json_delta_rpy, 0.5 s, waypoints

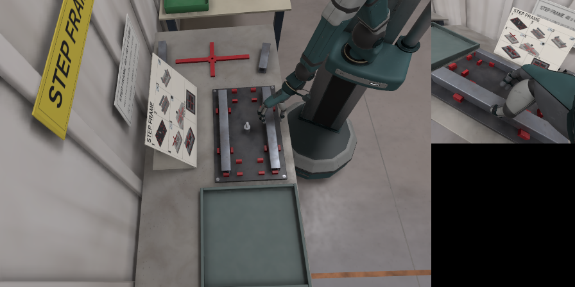R 437 -219 946, 34 18 -92, 48 -88 1, 52, tips 15 16 124, 22 82 126, 4 83 126. Base. Camera 1066 -100 2040, -35 -24 -90, -44 90 -7

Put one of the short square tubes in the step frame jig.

{"arm": {"position": {"x": -34.3, "y": -77.5, "z": 51.3}, "rotation": {"roll": -7.0, "pitch": 4.5, "yaw": -1.1}, "grip": 0.56, "thumb": {"thumb_x": 0.2, "thumb_y": -3.0, "thumb_z": -0.1}, "index": {"index_x": -1.0, "index_y": -1.5, "index_z": -0.6}, "middle": {"middle_x": 0.0, "middle_y": -2.2, "middle_z": -0.8}}}
